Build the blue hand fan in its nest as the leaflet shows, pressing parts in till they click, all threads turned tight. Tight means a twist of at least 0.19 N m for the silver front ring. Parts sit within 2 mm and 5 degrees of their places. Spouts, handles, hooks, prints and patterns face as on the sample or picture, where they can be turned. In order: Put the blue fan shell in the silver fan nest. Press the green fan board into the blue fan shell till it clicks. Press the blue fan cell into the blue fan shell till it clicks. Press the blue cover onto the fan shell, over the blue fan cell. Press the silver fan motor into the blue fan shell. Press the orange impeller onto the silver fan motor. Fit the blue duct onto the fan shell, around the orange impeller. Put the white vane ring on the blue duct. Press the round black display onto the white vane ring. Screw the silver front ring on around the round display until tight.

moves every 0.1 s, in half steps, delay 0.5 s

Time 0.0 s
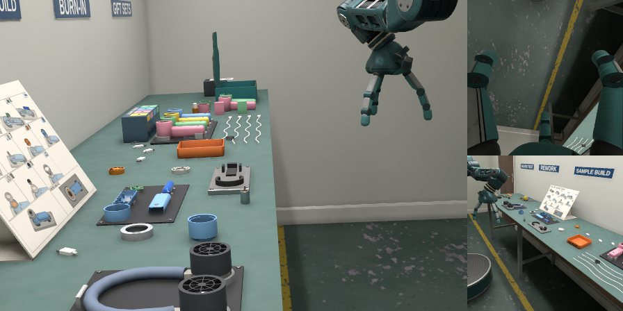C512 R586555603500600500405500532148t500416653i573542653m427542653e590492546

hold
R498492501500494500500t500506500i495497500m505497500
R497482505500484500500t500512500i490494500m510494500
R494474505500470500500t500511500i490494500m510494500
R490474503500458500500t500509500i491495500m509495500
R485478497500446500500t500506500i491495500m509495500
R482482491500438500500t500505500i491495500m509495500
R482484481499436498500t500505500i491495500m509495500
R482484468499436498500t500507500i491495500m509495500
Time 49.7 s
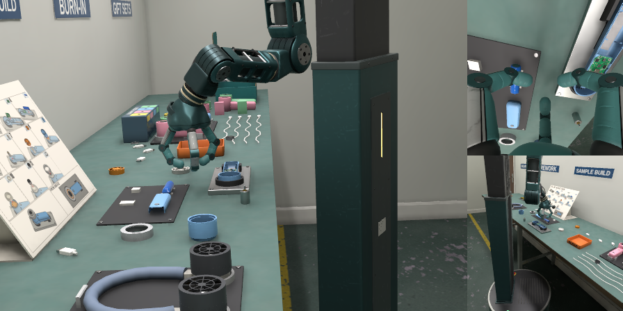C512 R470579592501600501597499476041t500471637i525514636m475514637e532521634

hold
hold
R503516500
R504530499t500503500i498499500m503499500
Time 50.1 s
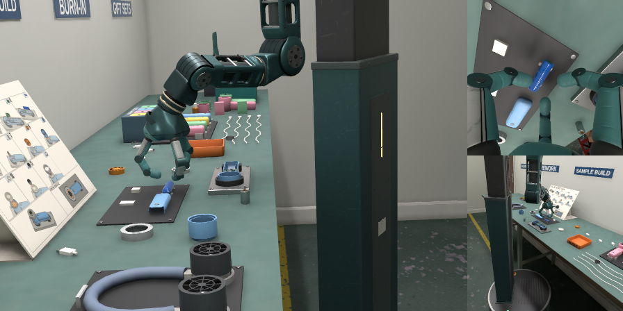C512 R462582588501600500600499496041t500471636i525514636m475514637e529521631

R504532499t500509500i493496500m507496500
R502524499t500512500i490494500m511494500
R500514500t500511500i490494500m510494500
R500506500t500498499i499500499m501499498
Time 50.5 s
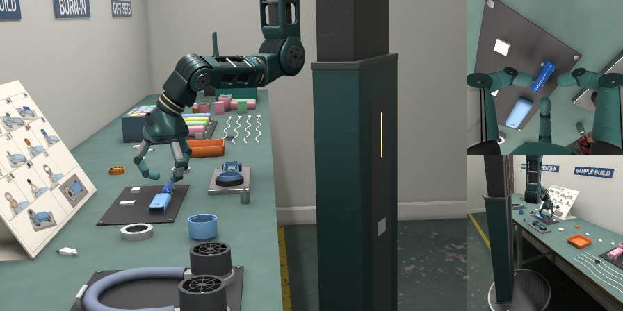C512 R462582588500600500600500495041t500471636i525514636m475514637e529521631

Rt500499498i499499497m502499496
Rt500500497i498499496m503498495
Rt500503499i497498498m503498498
hold
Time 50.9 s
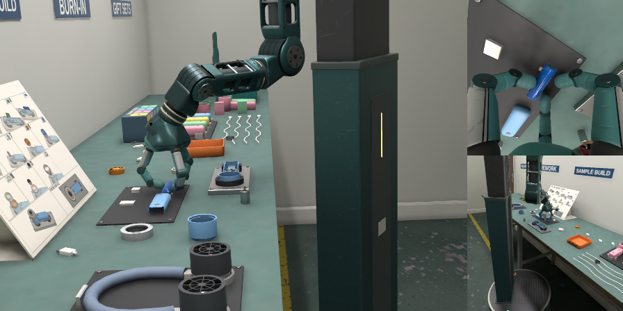C512 R462588588500600500600500496025t500479637i518511637m482510637e529521630

R501498502i497498499m503498499
R501486502t500504499i497498499m504498499
R505470503t500505498i495497498m505497498
R521460516t500506498m505497498
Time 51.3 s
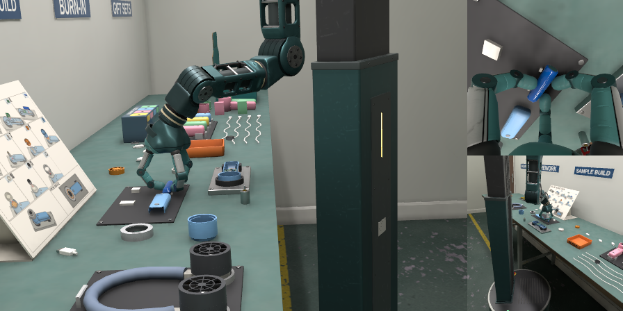C512 R462588588500600500600500495024t500478635i517510634m483510634e529521630

R544462534m505497497
R568468555
R584474568
R593484576
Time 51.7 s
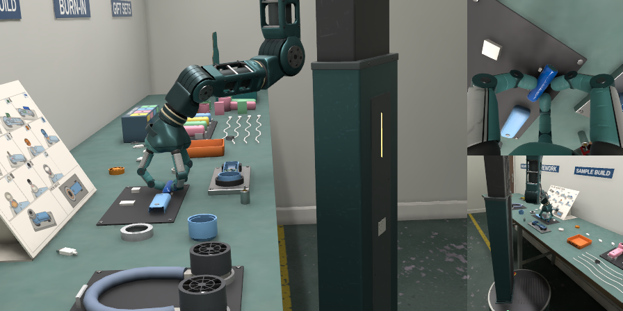C512 R463587588500600500600500495022t500478636i516509635m485509635e530521631

R592492574
R584498568
R571500555
R551504541
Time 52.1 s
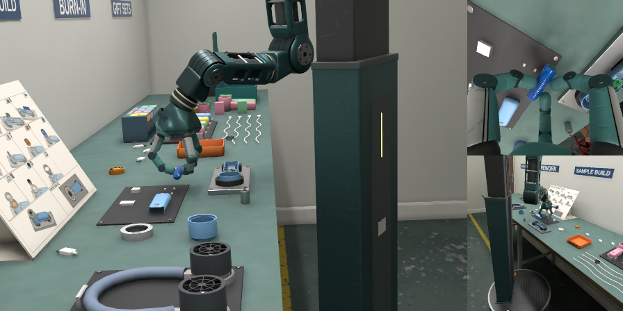C512 R473579597500600500600500495021t500478637i514508635m486508635e542519642

R534508526
R516506513
hold
hold
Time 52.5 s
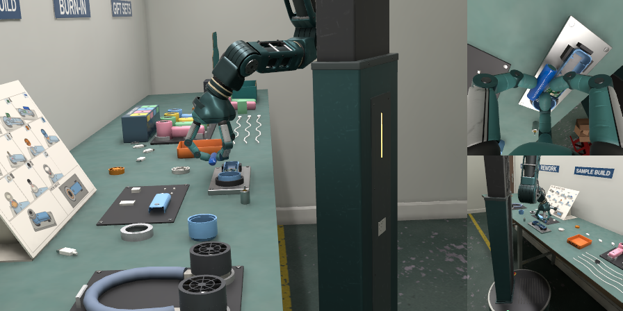C512 R492577612500600500600500495021t500478637i514508635m486508635e556510659

hold
R502506499500498500500
R500512497
R500514497500498500500
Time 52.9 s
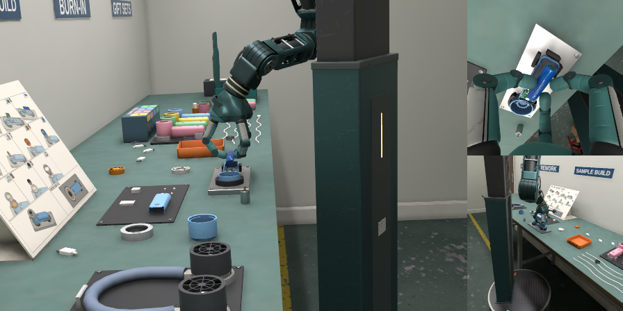C512 R498578616500600500600500495021t500478637i514508635m486508635e558507664

R499512498
R501508502
R500506503
R500506503
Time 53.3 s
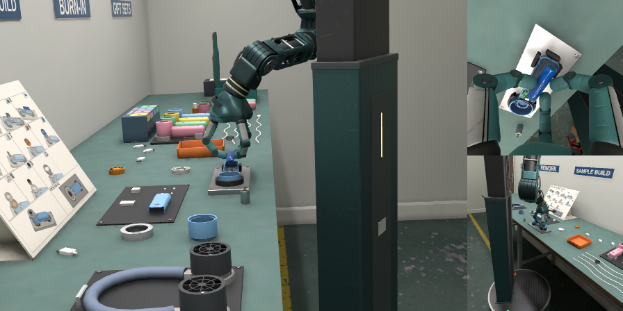C512 R498579616500600500600500496021t500478637i514508635m486508635e557507664

R500506500
Rt500504497i499499499m501499499
Rt500500499i504502501m496502501
R500500500t500497499i508504502m492504502
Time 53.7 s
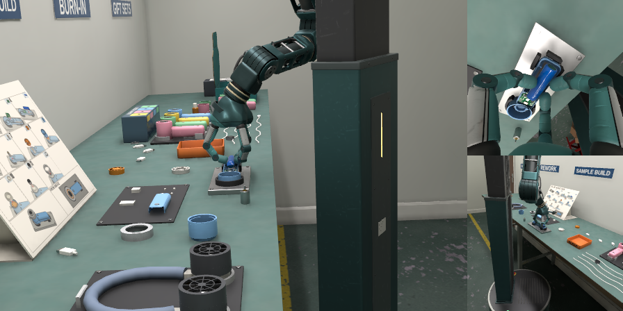C512 R498581616500600500600500497020t500478637i514508635m486508635e557507664

Ri508505502m492505502
Rt500496500
Rt500498500
hold
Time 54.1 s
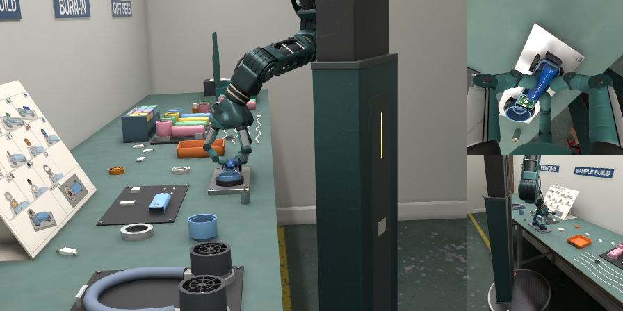C512 R498582616500600500600500497020t500478637i514508635m486508634e557507664

R498498501t500501500
R496486501t500501500
R492476499
R482480500
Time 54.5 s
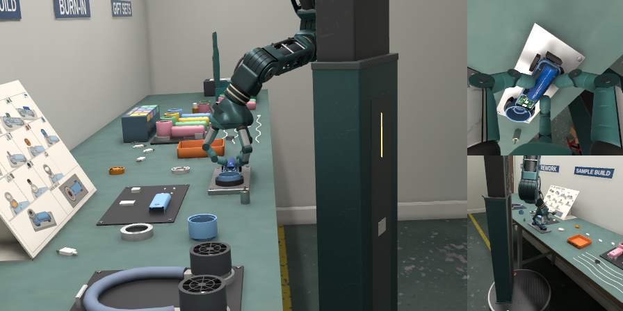C512 R498582616500600500600500497035t500474636i522513637m478513636e557507664

R470490501
R476496502
hold
hold
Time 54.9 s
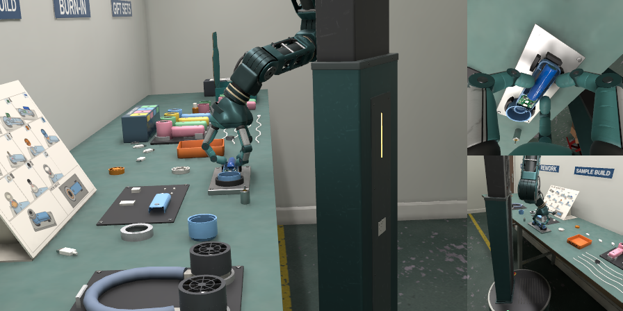C512 R497580617500600500600500497035t500474636i523513637m477513637e559507662

hold
R501508502
R500516503
R500522503
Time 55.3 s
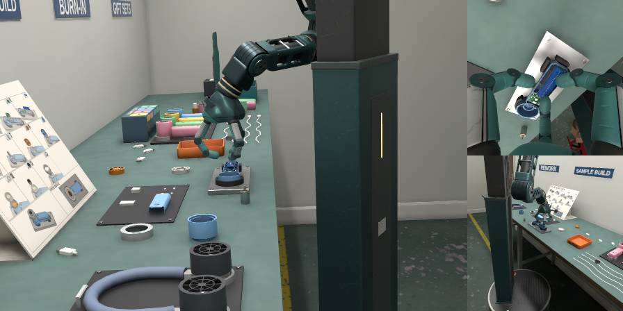C512 R493578617500600500600500497035t500474636i523513637m477513637e562508655

R500522500
R500526500
R500524500i500500501m500500501
R500522500m500500502
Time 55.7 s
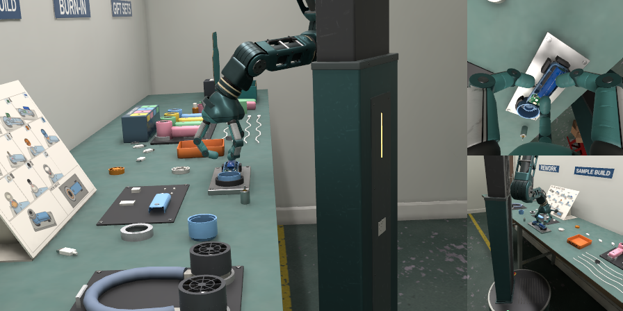C512 R493579617500600500600500497035t500474636i523513637m477513637e562509655

R500520500500500500500m500500503
R500520500i499500504m500500504
Ri499500505m500500505
R500518500t500497500i502501505m497501505
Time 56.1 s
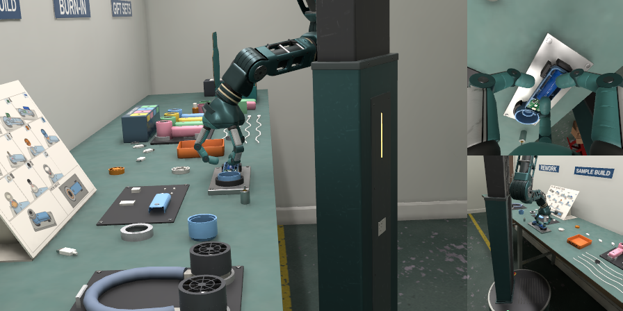C512 R493582617500600500600500497035t500474636i523513634m477513634e562509654

R500510500i502501506m497502506
R500498500
R500484500i503502505m496503505
R500474500m495503504
R500466500i501501500m498501500
